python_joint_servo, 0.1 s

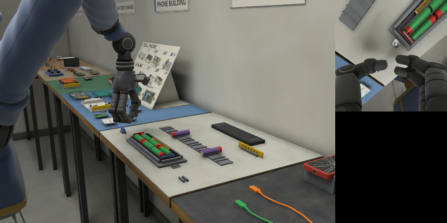R joints -22 140 45 135 -62 40 -41, 507 -238 53, -3 -3 -100, -82 -57 4, 16, tips 0 -20 158, 15 19 161, -15 18 161. Torso joints 371. Base. Camera -19 -1338 402, 51 82 -25, 84 -54 -3
arm.servo_j([-0.377, 2.452, 0.790, 2.351, -1.090, 0.692, -0.714])
arm.gripper.move(0.016)
arm.move_thumb(0.000, -0.020, 0.158)
arm.move_index(0.015, 0.019, 0.161)
arm.move_middle(-0.015, 0.018, 0.161)
torso.move(0.371)
base.move(0.000, 0.000, 0.000)

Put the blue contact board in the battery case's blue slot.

arm.servo_j([-0.412, 2.470, 0.831, 2.340, -1.077, 0.717, -0.350])
arm.move_middle(-0.015, 0.019, 0.161)
